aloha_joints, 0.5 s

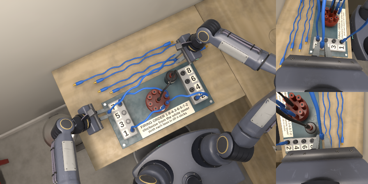R joints 34 34 50 88 -24 69 -72, 496 -176 143, 0 40 -91, 100 1 0, 14. L joints 50 20 42 104 11 64 -104, 416 202 147, 2 -69 -72, -100 -2 -1, 14. Torso joints 513. Base. Camera 296 116 1138, 14 -7 -99, -44 -90 0
[0.880, 0.356, 0.741, 1.809, 0.195, 1.122, -1.811, 0.12, 0.595, 0.601, 0.875, 1.532, -0.411, 1.213, -1.252, 0.12, 0.513, 0.000, 0.000, 0.000]

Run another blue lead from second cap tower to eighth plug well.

[0.918, 0.449, 0.828, 2.000, 0.377, 1.026, -1.988, 0.00, 0.895, 0.636, 1.045, 1.640, -0.186, 1.134, -1.451, 0.00, 0.513, 0.000, 0.000, 0.000]
